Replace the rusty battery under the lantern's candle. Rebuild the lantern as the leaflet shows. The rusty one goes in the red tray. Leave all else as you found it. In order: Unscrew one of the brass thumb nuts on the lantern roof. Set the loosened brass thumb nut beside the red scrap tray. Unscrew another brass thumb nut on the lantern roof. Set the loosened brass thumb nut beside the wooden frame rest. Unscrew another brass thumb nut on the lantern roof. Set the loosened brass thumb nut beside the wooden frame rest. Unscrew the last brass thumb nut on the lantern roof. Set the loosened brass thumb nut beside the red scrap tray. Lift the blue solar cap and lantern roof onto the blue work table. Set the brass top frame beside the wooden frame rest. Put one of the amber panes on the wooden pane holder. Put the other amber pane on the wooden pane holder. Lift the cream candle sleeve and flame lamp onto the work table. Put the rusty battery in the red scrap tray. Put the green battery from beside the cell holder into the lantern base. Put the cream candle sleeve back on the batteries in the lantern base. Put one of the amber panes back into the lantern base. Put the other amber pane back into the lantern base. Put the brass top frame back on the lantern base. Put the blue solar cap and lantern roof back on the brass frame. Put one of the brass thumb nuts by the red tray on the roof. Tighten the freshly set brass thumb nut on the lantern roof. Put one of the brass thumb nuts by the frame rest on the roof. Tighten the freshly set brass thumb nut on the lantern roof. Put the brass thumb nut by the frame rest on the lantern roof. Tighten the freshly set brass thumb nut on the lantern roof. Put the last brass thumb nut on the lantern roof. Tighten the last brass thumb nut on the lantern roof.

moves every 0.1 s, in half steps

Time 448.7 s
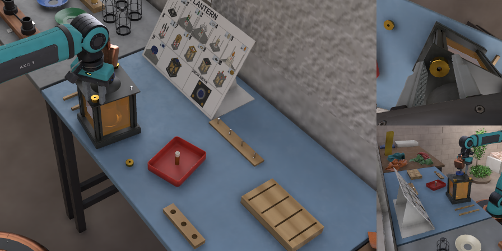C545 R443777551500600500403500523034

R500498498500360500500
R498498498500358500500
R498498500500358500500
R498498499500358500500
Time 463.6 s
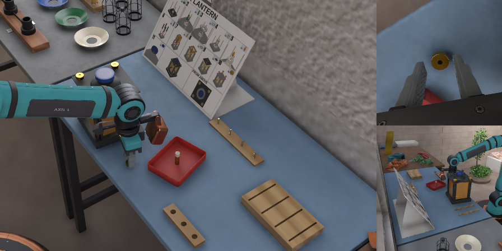C545 R468819530500600500464500593036

R498526499
hold
hold
hold
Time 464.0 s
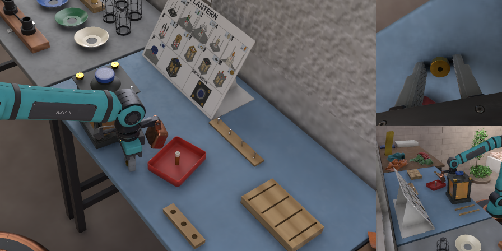C545 R468823530500600500464500593036

R498498499
hold
R498498499500500500464
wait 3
R498488499
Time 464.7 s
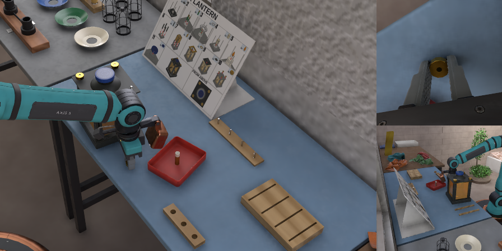C545 R468823530500600500464500593022

R498472499
R497444501500496500500
R499414504500490500500
R497390507500482500500
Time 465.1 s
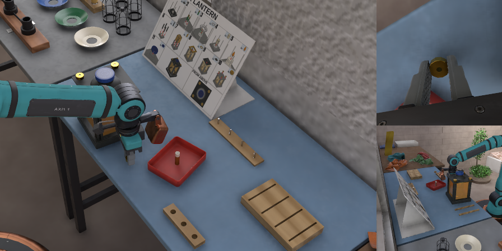C545 R468816530500600500462500592022

R498376510500474500500
R498374514500466500500
R498380517500460500500
R499382522500444500500
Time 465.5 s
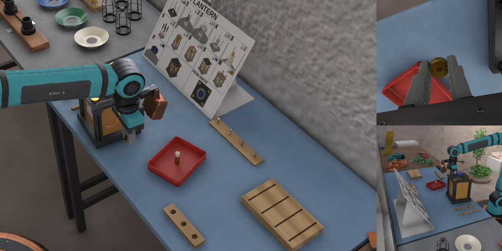C545 R468796532500600500446500584022

R498382532500420500500
R499390542500398500500
R498412548500382500500
R499434551501372502500
